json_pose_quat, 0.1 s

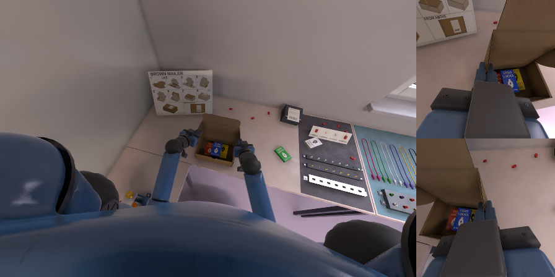R 503 -93 161, 81 16 -56, 19 -98 0, 6. L 524 143 161, 77 -29 -56, -35 -94 -1, 6. Base. Camera 95 11 852, 50 8 -86, 17 -99 0
{"right": {"position": [0.503, -0.093, 0.161], "rotation": [0.045, -0.879, -0.085, -0.467], "gripper": 0.006}, "left": {"position": [0.524, 0.143, 0.161], "rotation": [0.081, 0.870, -0.160, 0.460], "gripper": 0.006}, "base": [0.000, 0.000, 0.000]}

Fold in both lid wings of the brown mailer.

{"right": {"position": [0.507, -0.104, 0.159], "rotation": [0.088, -0.868, -0.177, -0.456], "gripper": 0.000}, "left": {"position": [0.529, 0.152, 0.160], "rotation": [0.129, 0.848, -0.251, 0.448], "gripper": 0.000}}
